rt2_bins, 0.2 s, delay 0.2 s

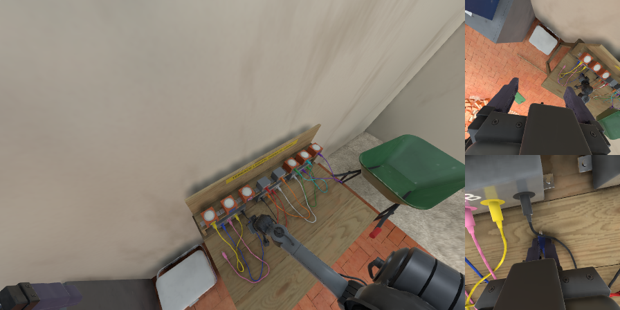R 346 -268 16, 29 -1 -96, -5 -100 0, 13. L 321 210 653, 0 0 -100, 38 -92 0, 94. Base. Camera 221 -44 955, 50 -36 -79, -58 -81 0

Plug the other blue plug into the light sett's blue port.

0 120 128 130 128 128 128 255 128 128 128 128 128 128 0 128 128 128
